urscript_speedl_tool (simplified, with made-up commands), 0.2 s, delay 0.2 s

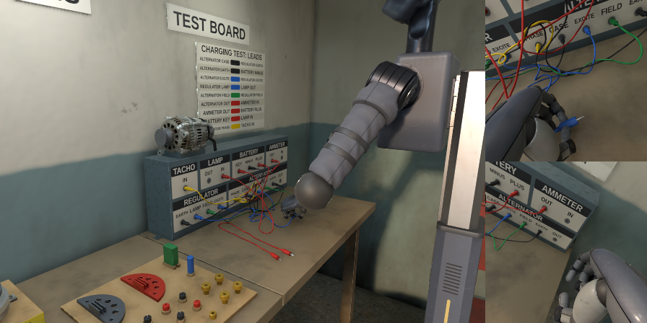R 448 257 1472, -13 98 -16, -80 0 60, 8, tips 17 30 106, 18 64 108, 6 43 74, -10 40 66, -22 39 60. L 199 480 1169, 14 94 30, 89 1 -45, 0, tips 17 -37 105, 18 -57 107, 7 -44 65, -10 -41 58, -21 -39 53. Base. Camera 496, 0 21 98, 100 0 0

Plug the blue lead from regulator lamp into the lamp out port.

right: speedl(in_tool([0.000, 0.000, 0.000, 0.00, 0.00, 0.00]), a=5)
right: rq_move(232)
right: set_thumb([0.000, 0.000, 0.000])
right: set_index([0.000, 0.000, 0.000])
right: set_middle([0.000, 0.000, 0.000])
right: set_ring([0.000, 0.000, 0.000])
right: set_little([0.000, 0.000, 0.000])
left: speedl(in_tool([0.001, 0.001, -0.002, 0.00, 0.00, 0.00]), a=5)
left: rq_move(255)
left: set_thumb([0.000, 0.000, 0.000])
left: set_index([0.000, 0.000, 0.000])
left: set_middle([0.000, 0.000, 0.000])
left: set_ring([-0.005, -0.004, -0.002])
left: set_little([-0.002, -0.004, -0.005])
set_base([0.000, 0.000, 0.00])
